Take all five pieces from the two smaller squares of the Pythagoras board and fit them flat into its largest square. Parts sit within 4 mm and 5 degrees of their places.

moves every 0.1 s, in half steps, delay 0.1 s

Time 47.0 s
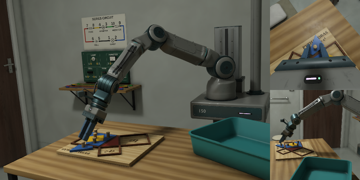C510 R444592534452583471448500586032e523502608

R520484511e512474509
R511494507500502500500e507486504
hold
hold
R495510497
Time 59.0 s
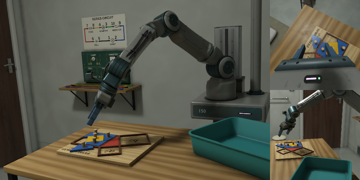C510 R452576534444583494490500599070e537488597

R495516488502538500500
R495518488500538500500
R492520490500540502500
R494520490501540502500
R493524494502540500500
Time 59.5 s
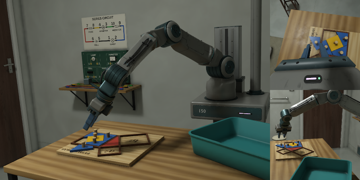C510 R450581531446582516529500596032e537499584

R490526498500538500500
R488528499500538502500
R489526502501532502500
R491524504502524500500
R492512506500512500500
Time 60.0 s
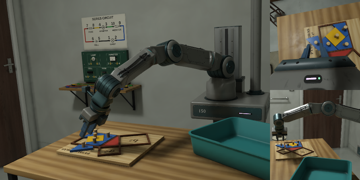C510 R448588530453582533558500582032e535518573

hold
hold
hold
R495512505
R491524510
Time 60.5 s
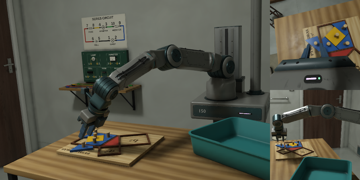C510 R447589531454582535561500580032e534523572

R486534515
R484536517
R487528513
R490520508
hold
